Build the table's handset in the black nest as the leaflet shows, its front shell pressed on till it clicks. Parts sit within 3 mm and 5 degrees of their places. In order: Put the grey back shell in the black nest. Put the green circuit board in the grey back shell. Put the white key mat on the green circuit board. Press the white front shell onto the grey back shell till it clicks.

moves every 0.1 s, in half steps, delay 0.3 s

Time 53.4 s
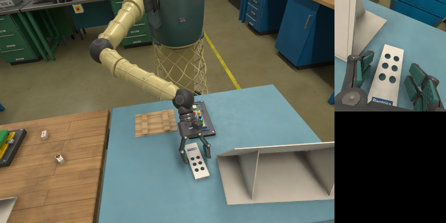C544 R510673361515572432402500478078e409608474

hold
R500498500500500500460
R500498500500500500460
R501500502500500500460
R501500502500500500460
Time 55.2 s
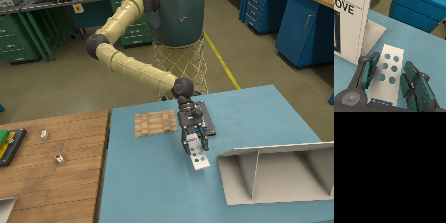C544 R510662364515572432402500479055e406602474

R503498512
R507498525
R509494544498502501500
R514492564500504500500e481496507
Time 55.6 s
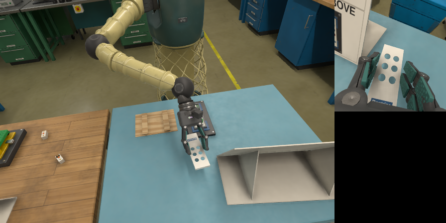C544 R510662364515572432402500478055e406603474

R517492580500504500500e476504511
R522494591500504500500e480504509
R522496596500506500500e484502508
R523498597e487502506
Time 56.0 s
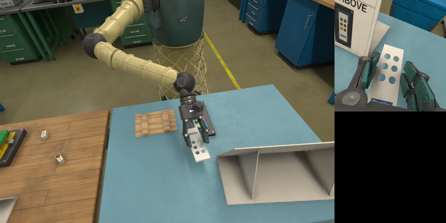C544 R512661373514572432402500480055e403602475

R522498596500504500500e489502505
R522502596500506500500e499510503
R521504594e503512501
R522504587500504500500e508508498
